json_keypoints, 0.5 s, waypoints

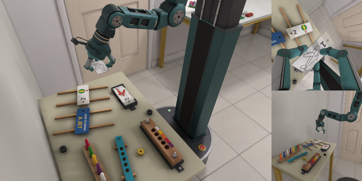R 466 -60 189, -3 -46 -89, -90 -38 22, 48, tips 0 -38 152, 16 9 147, -34 20 152. Base. Camera 654 673 678, -34 -67 -66, -89 46 -1
{"arm": {"points": [469.7, -4.9, 295.9, 496.7, -47.0, 181.7, 435.9, -72.4, 196.7], "thumb": [0.0, -38.1, 152.0], "index": [16.1, 9.3, 147.0], "middle": [-34.3, 19.8, 151.9]}, "base": [0.0, 0.0, 0.000]}

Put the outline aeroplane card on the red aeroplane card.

{"arm": {"points": [414.0, 0.6, 259.5, 456.9, -25.7, 147.4, 426.5, -67.7, 158.1], "thumb": [0.0, -22.8, 147.9], "index": [15.8, 9.5, 146.5], "middle": [-14.3, 8.8, 145.9]}, "base": [0.2, 0.0, 0.000]}
